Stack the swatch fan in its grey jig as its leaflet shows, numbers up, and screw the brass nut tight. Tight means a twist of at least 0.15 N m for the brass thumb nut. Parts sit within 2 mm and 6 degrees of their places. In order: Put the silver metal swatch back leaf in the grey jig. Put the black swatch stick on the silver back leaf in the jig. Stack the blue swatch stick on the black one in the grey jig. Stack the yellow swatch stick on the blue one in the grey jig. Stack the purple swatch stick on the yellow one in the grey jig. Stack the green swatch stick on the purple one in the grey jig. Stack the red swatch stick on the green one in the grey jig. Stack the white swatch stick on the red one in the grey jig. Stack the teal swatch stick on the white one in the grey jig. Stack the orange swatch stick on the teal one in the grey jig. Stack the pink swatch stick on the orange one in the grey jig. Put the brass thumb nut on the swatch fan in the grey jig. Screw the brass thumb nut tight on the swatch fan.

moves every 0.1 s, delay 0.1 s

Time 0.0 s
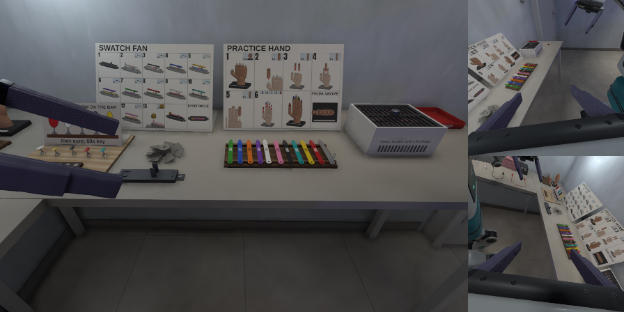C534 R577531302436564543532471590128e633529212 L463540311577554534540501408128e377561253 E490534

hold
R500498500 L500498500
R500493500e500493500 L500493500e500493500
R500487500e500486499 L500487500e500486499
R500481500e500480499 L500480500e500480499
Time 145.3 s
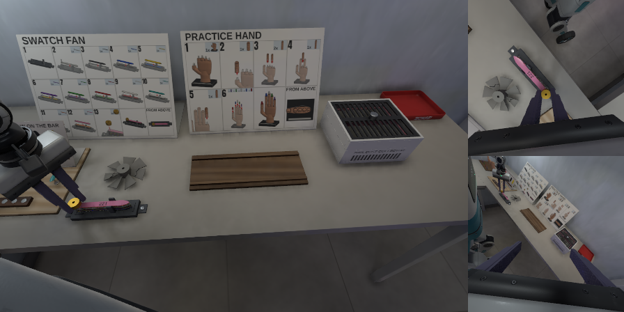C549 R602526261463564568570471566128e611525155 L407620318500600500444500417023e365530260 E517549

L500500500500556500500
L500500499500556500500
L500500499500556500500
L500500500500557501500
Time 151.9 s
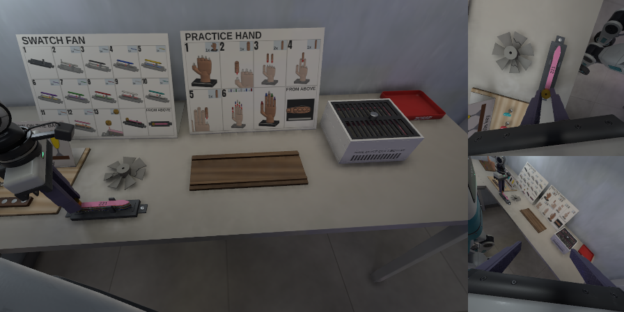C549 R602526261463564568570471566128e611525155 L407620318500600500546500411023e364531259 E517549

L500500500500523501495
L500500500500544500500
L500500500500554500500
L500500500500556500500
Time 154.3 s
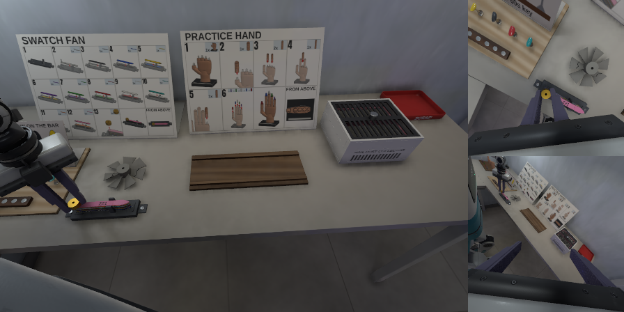C549 R602526261463564568570471566128e611525155 L407620318500600499581500558023e365530260 E517549

L500500500500556500500e500502500
L500500500500552500500
L500500500500533500500
L500500500500512500500
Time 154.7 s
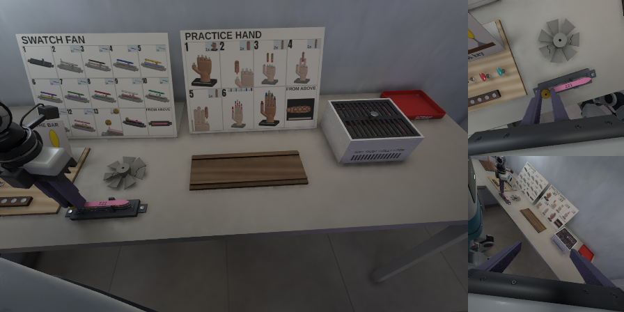C549 R602526261463564568570471566128e611525155 L407619318500600500598500480023e365530259 E517549

hold
hold
L500500500500500500514
L500500500500500500509
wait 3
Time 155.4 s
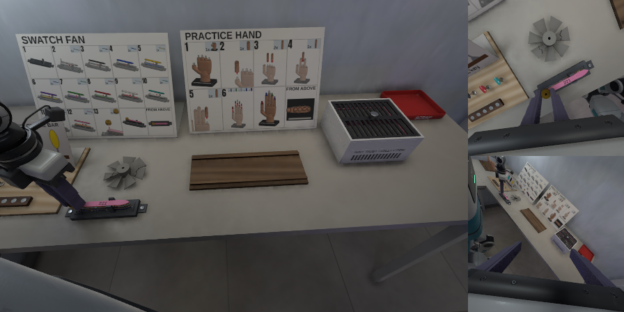C549 R602526261463564568570471566128e611525155 L407619318500600500595500470023e365530260 E517549

hold
L500500500500496500500
L500500500500476500500
L500500500500455500500
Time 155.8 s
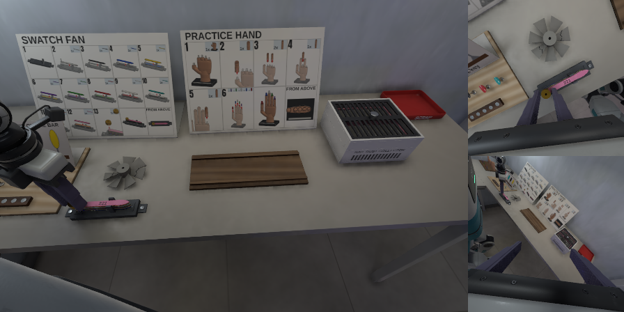C549 R602526261463564568570471566128e611525155 L407619318500600500596500472032e365530260 E517549

L500500500500446500500
L500500500500445500500
L500500500500444500500e499504499
L500500500500444500500
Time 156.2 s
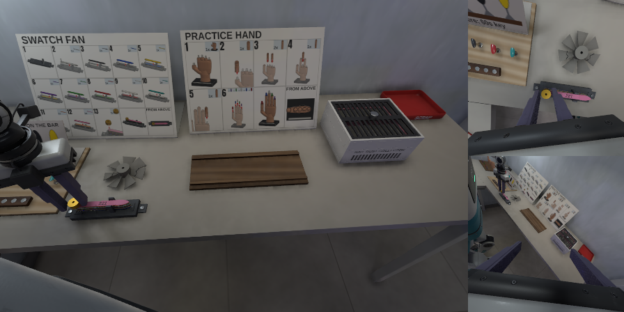C549 R602526261463564568570471566128e611525155 L407620318500600500590500544032e365529260 E517549

L500500500500444500500
L500500500500444500500
L500500500500444500500
L500500500500444500500
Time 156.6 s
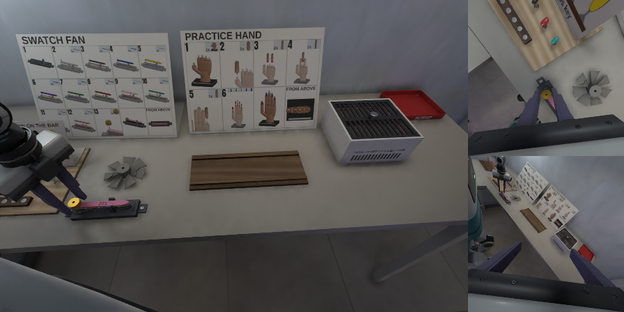C549 R602526261463564568570471566128e611525155 L407620318500600500526500597032e365530259 E517549

L500500500500444500500
L500500500500444500500
L500500500500444500500
L500500500500444500500
